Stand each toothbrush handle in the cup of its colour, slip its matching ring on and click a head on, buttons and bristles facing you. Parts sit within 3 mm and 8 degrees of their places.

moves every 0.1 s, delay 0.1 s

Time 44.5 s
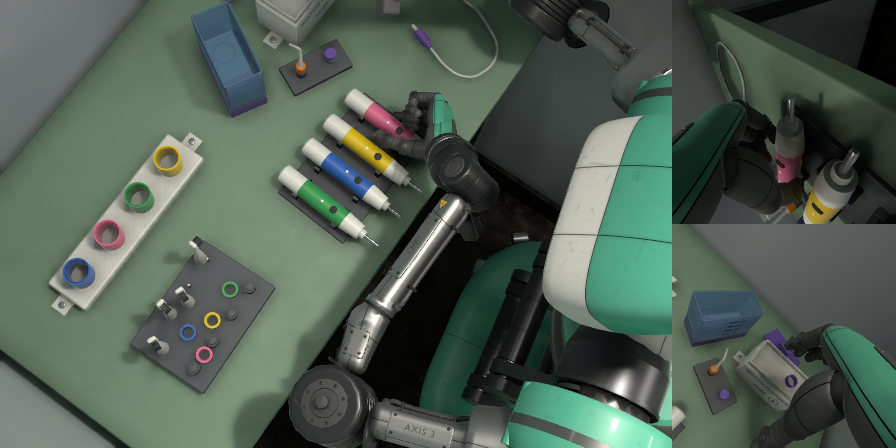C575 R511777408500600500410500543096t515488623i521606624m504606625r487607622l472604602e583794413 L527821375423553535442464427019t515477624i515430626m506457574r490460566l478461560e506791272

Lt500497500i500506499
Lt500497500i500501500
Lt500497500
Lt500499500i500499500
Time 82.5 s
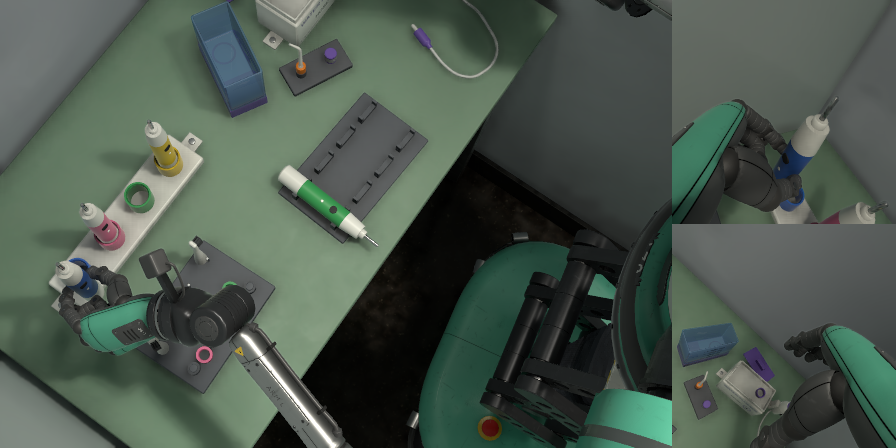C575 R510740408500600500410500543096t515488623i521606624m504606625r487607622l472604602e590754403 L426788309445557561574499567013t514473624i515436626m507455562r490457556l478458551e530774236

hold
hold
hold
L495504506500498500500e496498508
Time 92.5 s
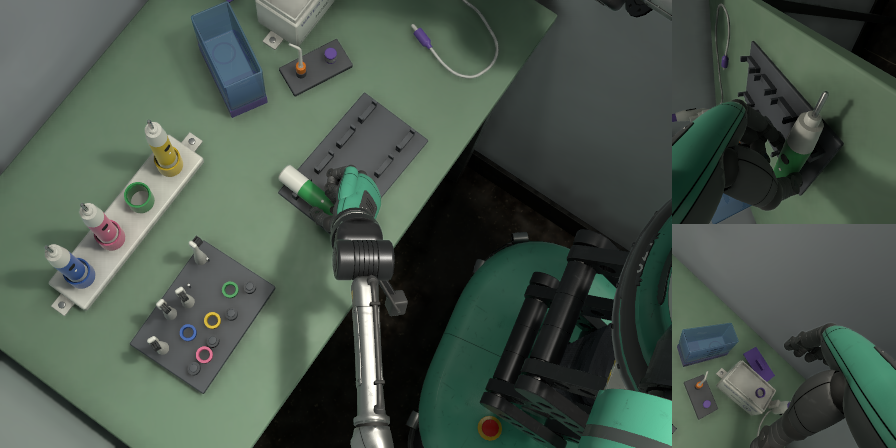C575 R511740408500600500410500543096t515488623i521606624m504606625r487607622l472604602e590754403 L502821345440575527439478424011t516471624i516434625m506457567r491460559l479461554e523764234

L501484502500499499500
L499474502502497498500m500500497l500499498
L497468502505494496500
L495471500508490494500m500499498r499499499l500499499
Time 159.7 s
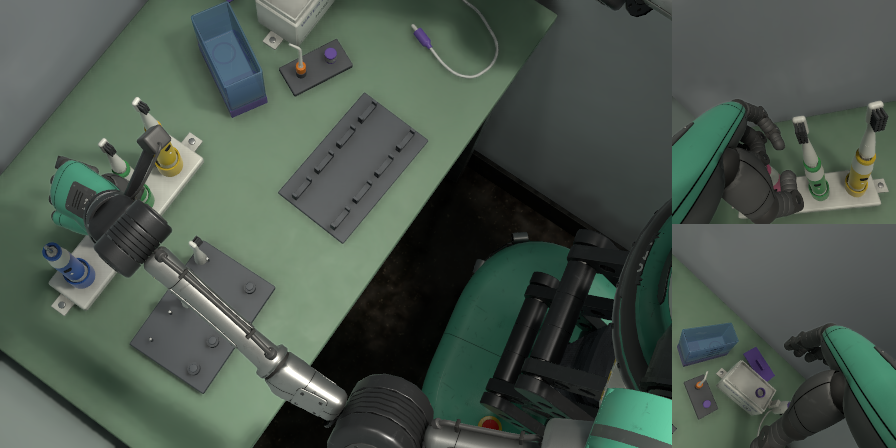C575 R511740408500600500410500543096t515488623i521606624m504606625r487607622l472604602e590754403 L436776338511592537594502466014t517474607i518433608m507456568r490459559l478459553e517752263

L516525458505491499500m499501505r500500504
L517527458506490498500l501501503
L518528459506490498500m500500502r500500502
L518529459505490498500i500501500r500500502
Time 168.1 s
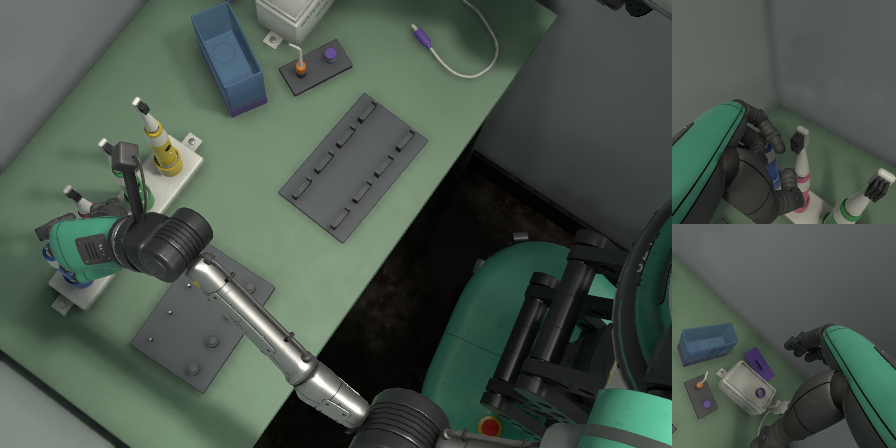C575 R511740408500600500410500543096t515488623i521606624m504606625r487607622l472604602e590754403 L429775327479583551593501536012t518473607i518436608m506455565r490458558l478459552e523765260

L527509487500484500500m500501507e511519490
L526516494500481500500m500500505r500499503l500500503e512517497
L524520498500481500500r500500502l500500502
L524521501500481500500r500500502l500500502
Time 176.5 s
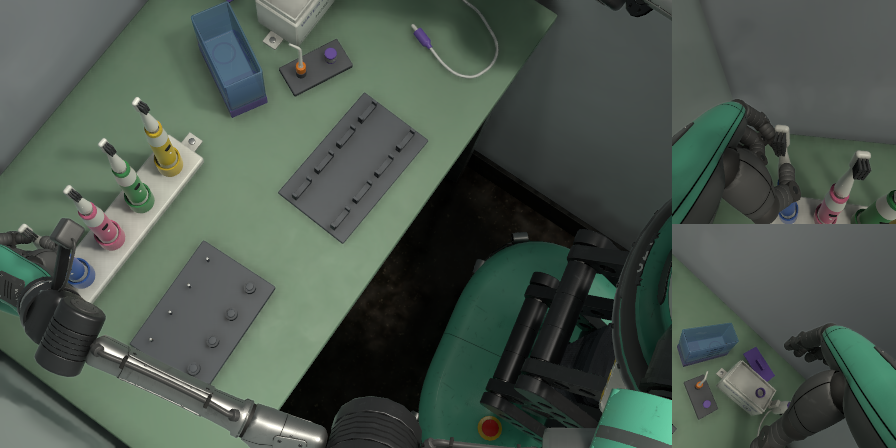C575 R511740408500600500410500543096t515488623i521606624m504606625r487607622l472604602e590754403 L415774320506582557599504484003t518467607i518443609m506455562r490458556l478459551e514745257

L501507500
L501507500
L500507500
L500509500
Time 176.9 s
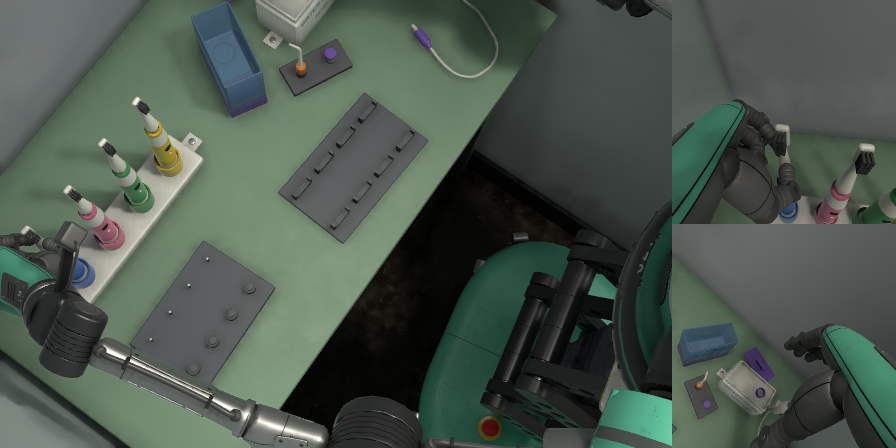C575 R511740408500600500410500543096t515488623i521606624m504606625r487607622l472604602e590754403 L415776320506582557599504484003t519467607i518443608m506455562r490458556l478459551e515746257

L500510500
L500510499t498492496r500499500
hold
hold
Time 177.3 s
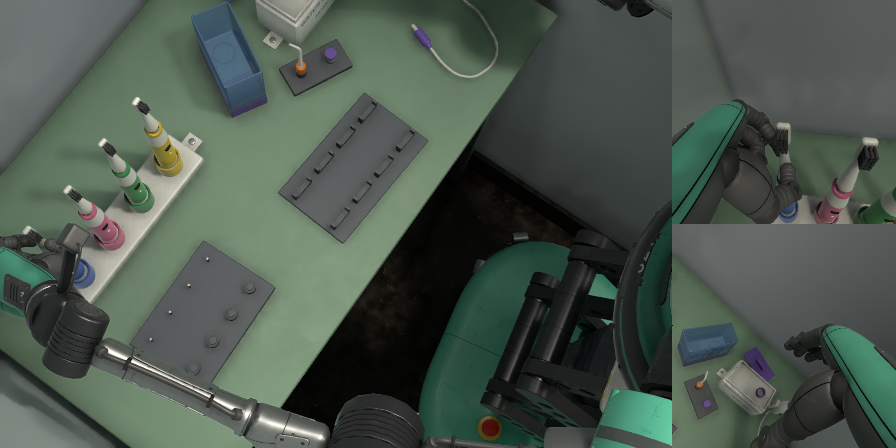C575 R511740408500600500410500543096t515488623i521606624m504606625r487607622l472604602e590754403 L415778320506582557599504484003t519467607i518443608m506455562r490457556l478459551e515746257

hold
L500503500t499496498i501505498
L500502500t501500500i500501500
Lt500501500i500499500
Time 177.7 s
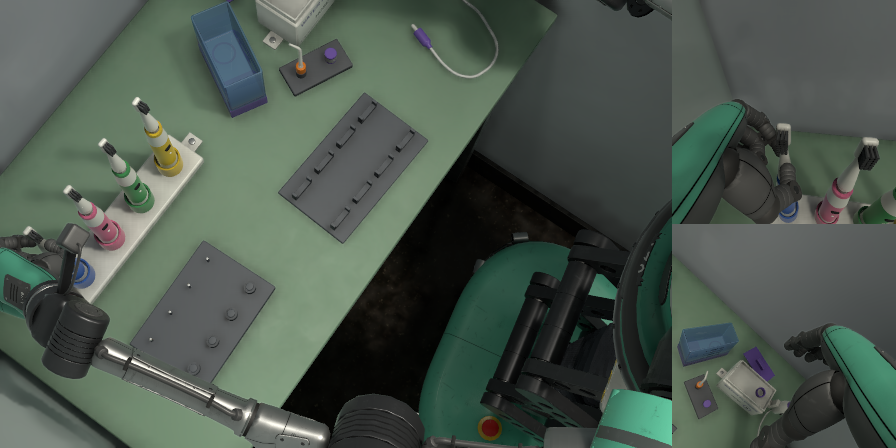C575 R511740408500600500410500543096t515488623i521606624m504606625r487607622l472604602e590754403 L415778320506582557599504484003t519467607i518443608m506455562r490457556l478459551e515746257

L500501498t500502500i500498500
L499496493t500503500i500497500
L499490488500500501500t500504500i500497500
L502484485499503504500t499507501i499491500m500501504r500502503l500501503
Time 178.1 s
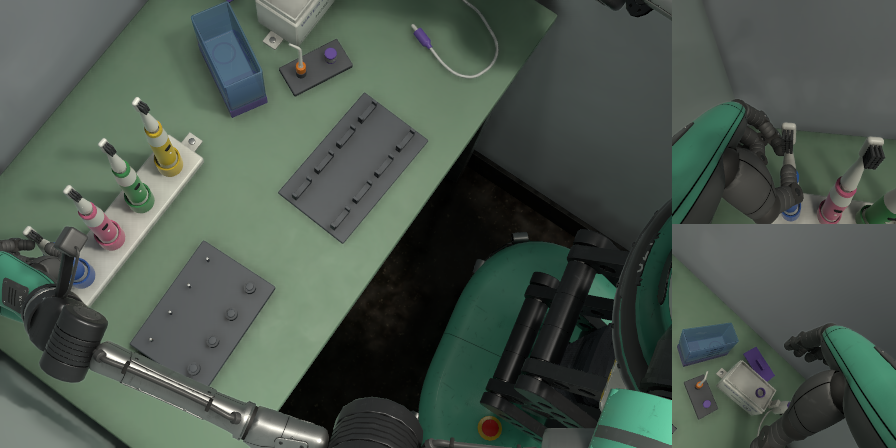C575 R511740408500600500410500543096t515488623i521606624m504606625r487607622l472604602e590754403 L415777318506582556599504484006t520469607i518441608m506455562r490457556l478459551e515747256

L507482484497506508500t498504500m500502507r500501503
L510482487495508512500m500501508r500502506l501502506
L511485491493510514500m500501507r500500504
L512487494493511515500m500500505l500500503
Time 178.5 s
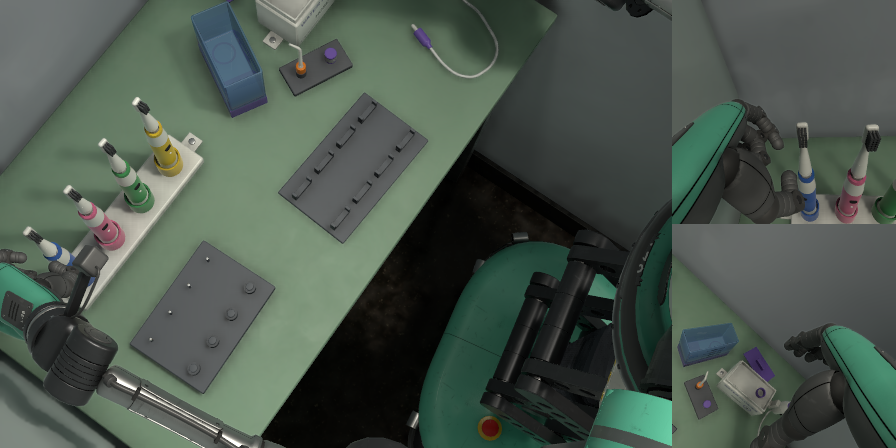C575 R511740407500600500410500543096t515488623i521606624m504606625r487607622l472604602e590754403 L418770312497587550594519472014t518474607i517433608m506457571r490459562l478461556e516752244

L513488495494511515500r500500502l500500502e504506476
L513488494494510514500r500500502
L513487494494510514500m500500501r500500502
L513487495494511515500r500500502l501500501
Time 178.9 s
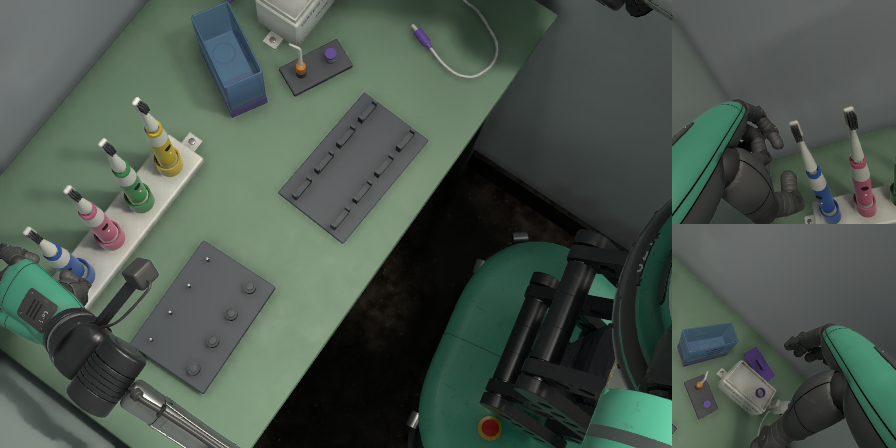C575 R511740408500600500410500543096t515488623i521606624m504606625r487607622l472604602e590754403 L424764309485589542582535455014t518474607i517433608m506457574r490459564l478461558e518754234

L513488495494511515500l501500501
L513488495494510514500r500501501
L513488495494510513500r500501501
L512489495495508510500
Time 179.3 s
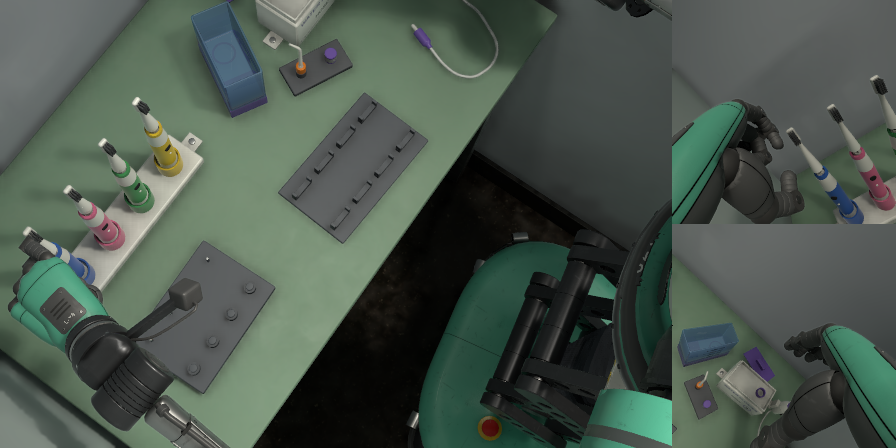C575 R511740408500600500410500543096t515488623i521606624m504606625r487607622l472604602e590754403 L428760307472589537567545442014t518474607i517433608m506457574r490459565l479461559e520755228

L511490495497505507500
L506494497
L502498499
hold
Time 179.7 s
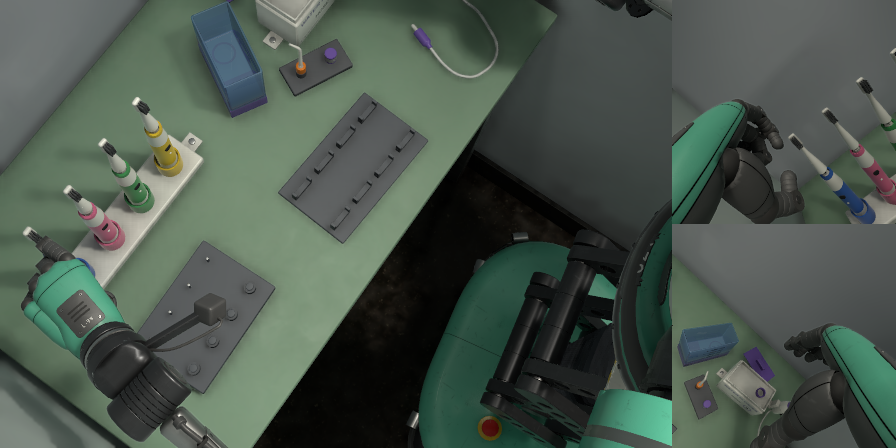C575 R511740408500600500410500543096t515488623i521606624m504606625r487607622l472604602e590754403 L432757306467588535559548436014t518474607i517433608m506457574r490460566l479461559e522755223

hold
Lt503498501i499497502m500500501
Lt524486503i499483508m499501515r500501505l500500501
Lt542468496i501457508m497472545r498491535l500501513
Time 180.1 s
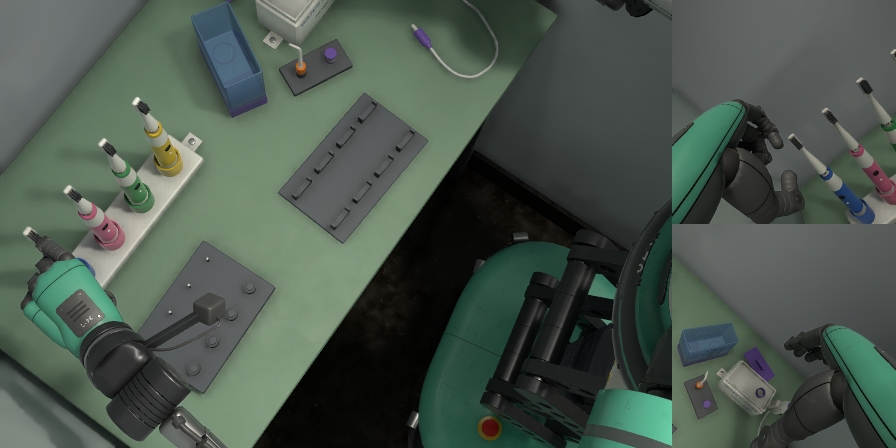C575 R511740408500600500410500543096t515488623i521606624m504606625r487607622l472604602e590754403 L431757306467588535560548436014t519473607i517431610m506457575r490460566l479461559e522755223

Lt545451482i504439494m497419545r494449554l493479540
Lt524443469i507448486m499398516r493405532l483438538
Lt499450469i508471485m501421487r493405497l481421514
Lt490469479i506488490r498442477l485441491
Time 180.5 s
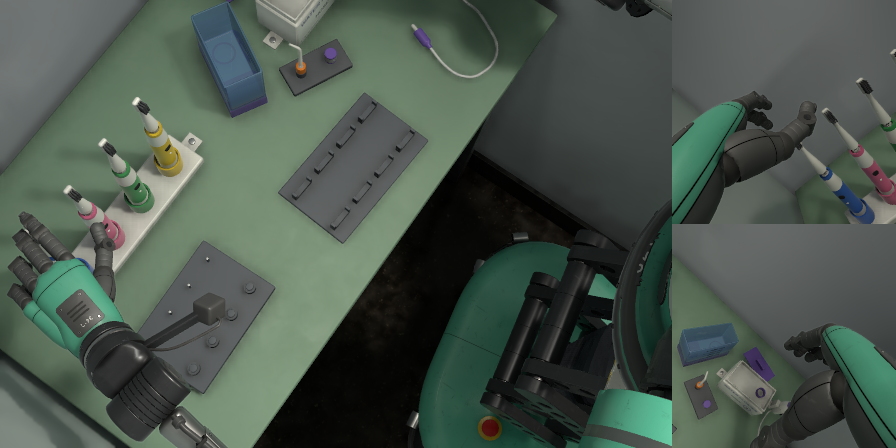C575 R511740408500600500410500543096t515488623i521606624m504606625r487607622l472604602e590754403 L431757306467588535560548436035t570418588i521367606m503371621r483392620l468424605e522755223

Lt492488492i504493492m500489491l495471483
Lt492497500m500493493r501495494l500490492
Lt498501503i500498499m500496497
Lt513518513i496508510m499518512r501507507l502501501
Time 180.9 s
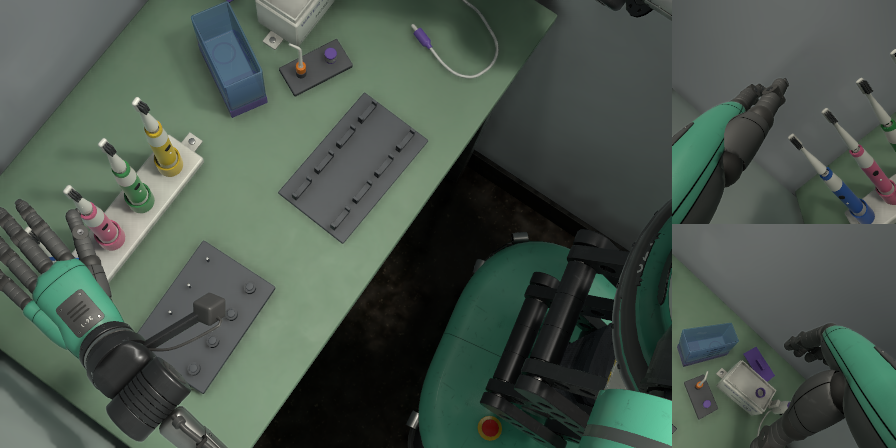C575 R511740408500600500410500543096t515488623i521606624m504606625r487607622l472604602e590754403 L431757306467588535560548436029t558397575i526357597m504349604r482356598l459378587e522755223

Lt519547531i492522520m499573519r502546523l503521514
Lt498576543i491532523m501602486r505590505l511562512
Lt455592538i493524515m503582457r507591466l517577483
Lt443573520i496518508m503538454r506557449l514558462
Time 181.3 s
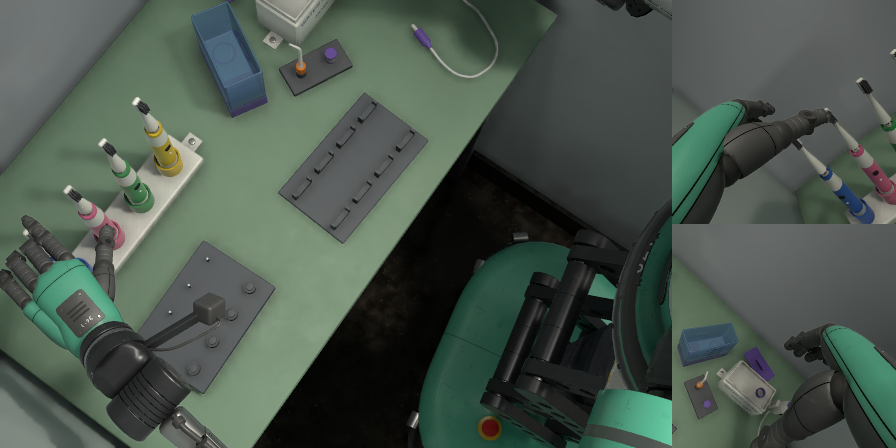C575 R511740408500600500410500543096t515488623i521606624m504606625r487607622l472604602e590754403 L431757306467588535560548436036t561469620i517386620m505449599r487443606l468439599e522755223

Lt460540504m501508477
Lt484518497m500501492l505501483
Lt494507498r500500494l502500494
Lt494504499l501500495
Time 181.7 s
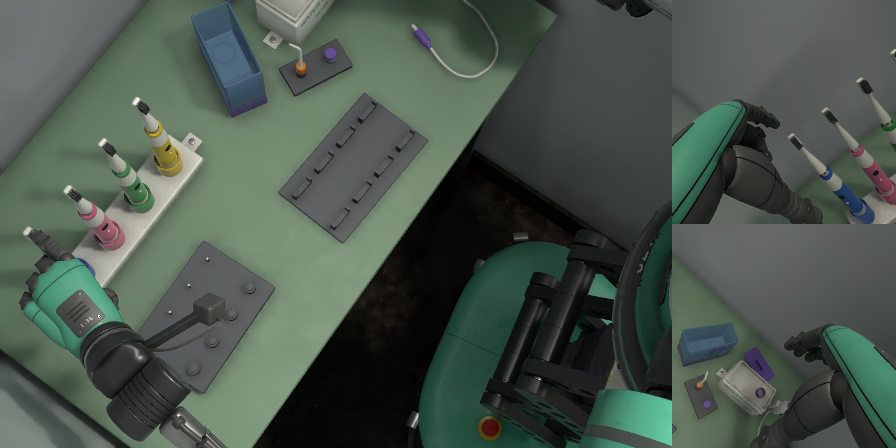C575 R511740408500600500410500543096t515488623i521606624m504606625r487607622l472604602e590754403 L431757306467588535560548436069t521510624i515395623m506456575r490460569l479460563e522755223

Lr500500498l500500498
Lr500500499l500500498
hold
hold
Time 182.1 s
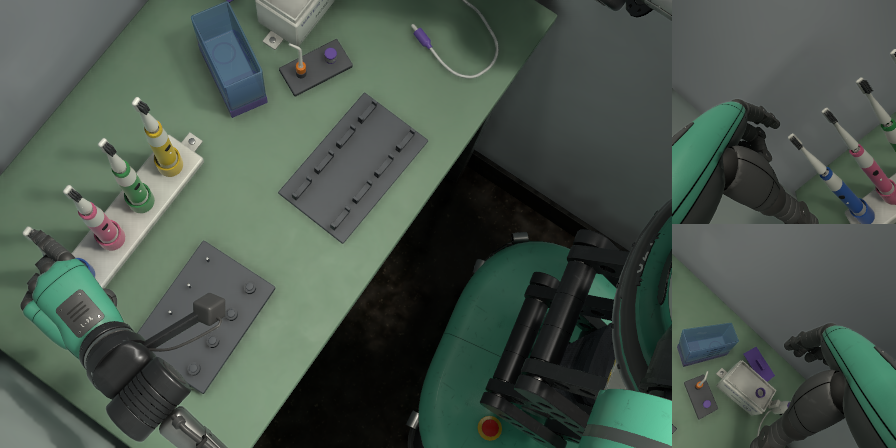C575 R511740408500600500410500543096t515488623i521606624m504606625r487607622l472604602e590754403 L431757306467588535560548436072t515512623i515395623m506456574r490460566l479461560e522755223

L495503502501497497500t500494501i500512502
L489507503501494494500t500489501i500518498
L487509504502490491500t500487501i500517494
L488508504503488489500t500489499i500513487
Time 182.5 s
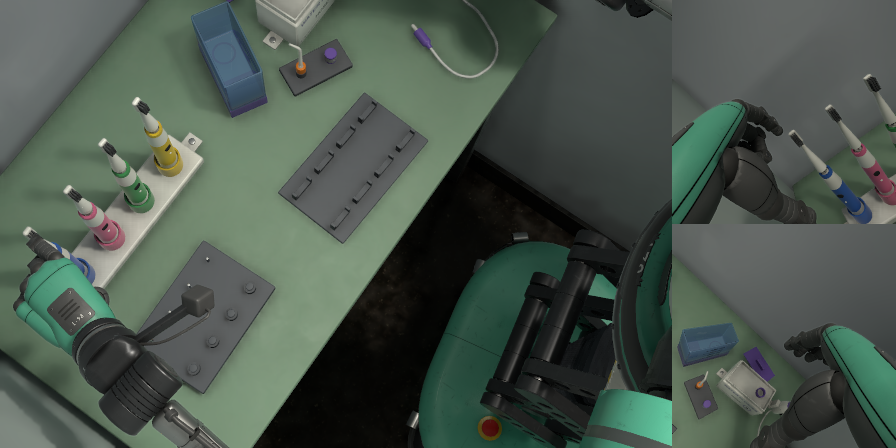C575 R511740408500600500410500543096t515488623i521606624m504606625r487607622l472604602e590754403 L429759306471589535566545440056t515504624i515410624m506456574r490460566l479461560e521755226

L489507503503487488500t500490493i501512486
L489507503502486488500t500488485i501511490
L489507504502486487500t500489484i501510495
L489507504503487487500t500490488i501509499
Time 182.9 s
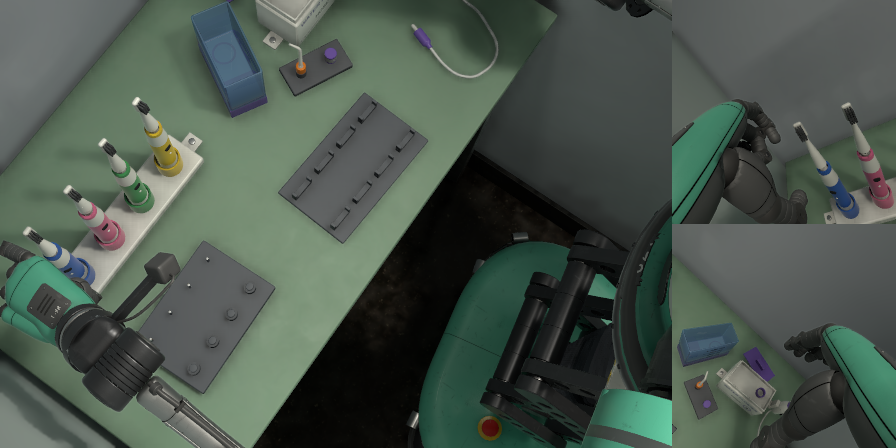C575 R511740408500600500410500543096t515488623i521606624m504606625r487607622l472604602e590754403 L424762308481592534584533457033t516489615i516425608m506456574r490460566l479461560e518753233

L489508504503487488500t501489495i501505500
L490508504503486488500t501489498i500503500
L490508504502486488500t500500499i500503499
L490508504502487488500t500501499i501505498m500500498r500499498l500500498
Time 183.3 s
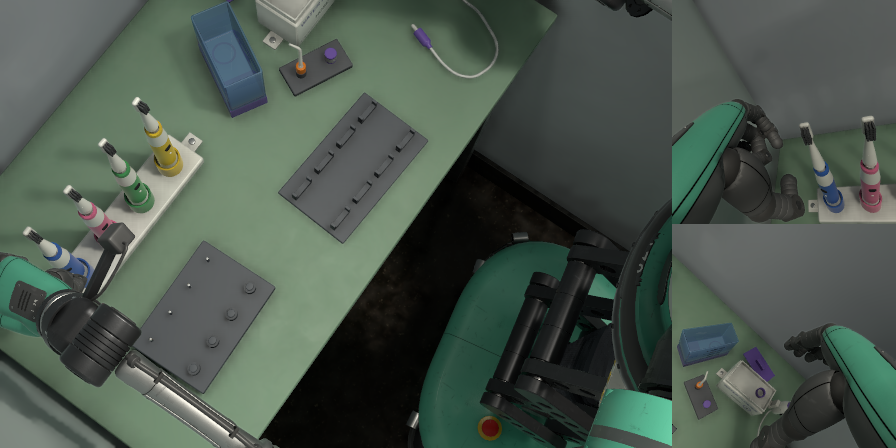C575 R511740408500600500410500543096t515488623i521606624m504606625r487607622l472604602e590754403 L419766310492593536596517477017t517476606i517432608m506456574r490460566l479461560e516750242

L490509506503487488500t500501500i500501500m501500500r500499500l500501500
L491511507503488489500m500500501r500500501
L495511508501492493500t501496500l500500501
L499509508500496497500t500499500i500501500
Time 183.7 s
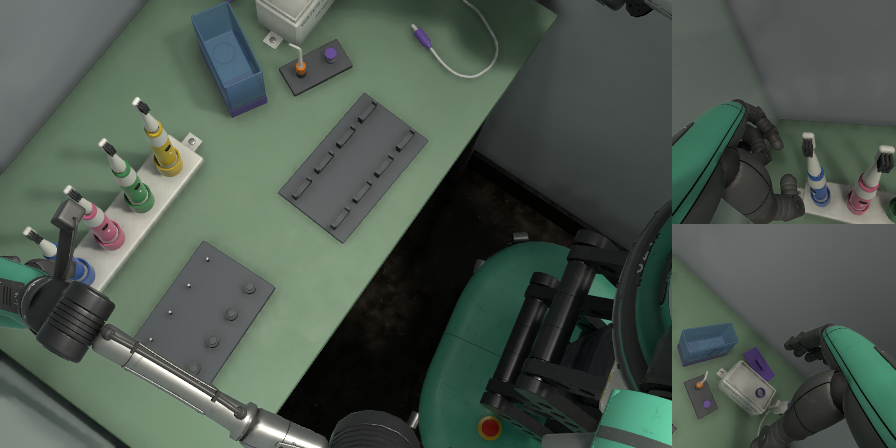C575 R511740408500600500410500543096t515488623i521606624m504606625r487607622l472604602e590754403 L416771312502592540600501495017t517477606i517433608m506456574r490460566l479462559e514745253

L500505505t500497499i500504498m500500498r500500499l500499499
Lt500499500i500500499m500500499r499500500l501500500
Lt501498500i500498500m500500501
Lt500499501m500500501l500500501
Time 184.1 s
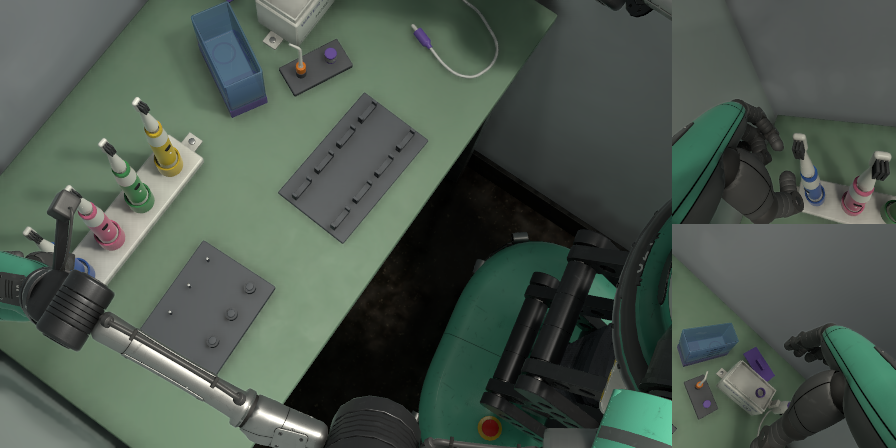C575 R511740408500600500410500543096t515488623i521606624m504606625r487607622l472604602e590754403 L416773314502592540600499497014t517474606i518435607m506456573r490460566l479461559e514743256

L500500500
L500503503
L501506506r501500500
L501509509500501500500
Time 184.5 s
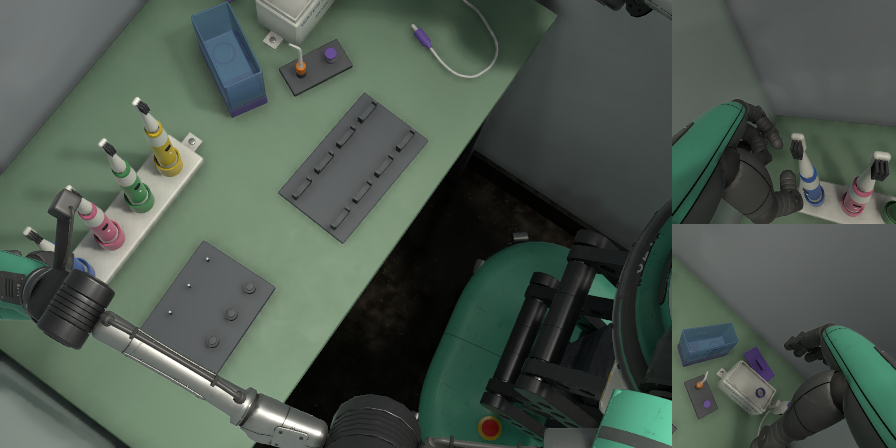C575 R511740408500600500410500543096t515488623i521606624m504606625r487607622l472604602e590754403 L415774315502592540600499497014t517473607i517433607m506456574r490460566l478461560e514744257

L501510510
L501509509
L501507507
hold
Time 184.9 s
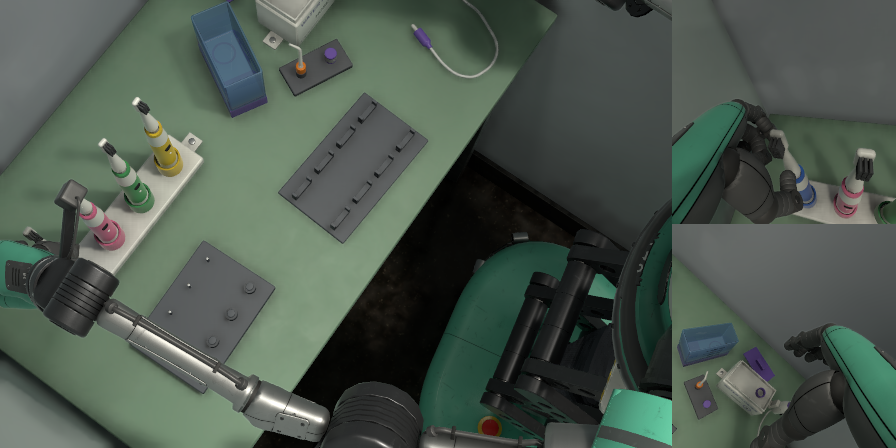C575 R511740408500600500410500543096t515488623i521606624m504606625r487607622l472604602e590754403 L416778319502592539600499496014t517473607i517433607m506456574r490460566l478461560e514744260

L500500501
hold
hold
Lt500495500i500504501
